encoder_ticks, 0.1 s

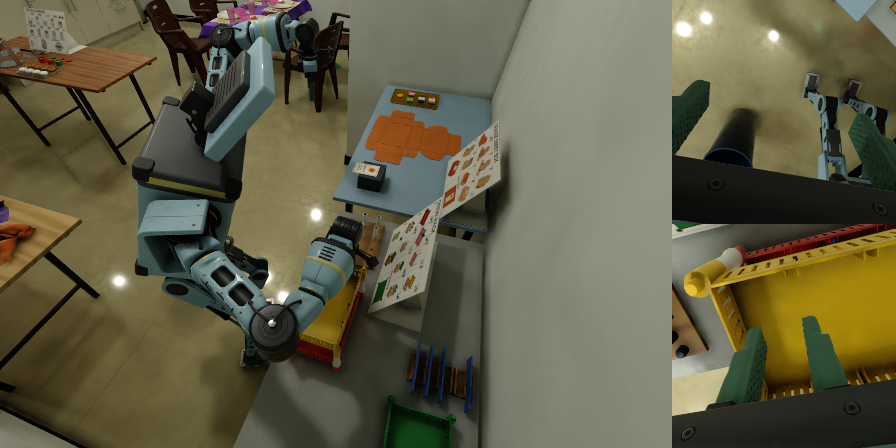R joints 108 56 -84 115 -93 92 -95, 451 -267 229, 0 -1 -100, -44 -90 1, 30. L joints 14 125 25 97 126 -96 20, 412 435 482, 0 0 -100, 0 -100 0, 110. Torso joints 431. Base. Camera 358 -785 1070, 8 65 -75, 99 -12 0
3279,2688,1087,3355,995,3100,965,30,2202,3471,2338,3153,3481,951,2280,110,431,0,0,2048

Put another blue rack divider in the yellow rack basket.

3279,2688,1087,3354,995,3099,964,30,2202,3471,2338,3153,3482,952,2280,110,431,5,-28,2048
